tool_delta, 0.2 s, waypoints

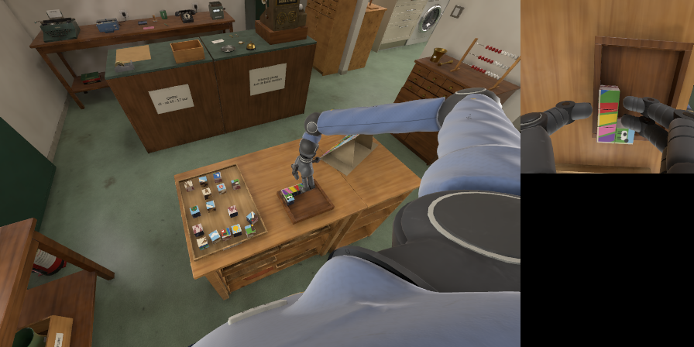R 199 874 658, -1 100 0, 37 0 -93, 44, tips 0 -34 159, 15 33 161, -15 33 160. Base. Head -28 50. Camera 959, 0 77 64, 100 0 0

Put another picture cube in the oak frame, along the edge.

R472489490500500500501t500500500i500500500m500500500 B500500500 E504500
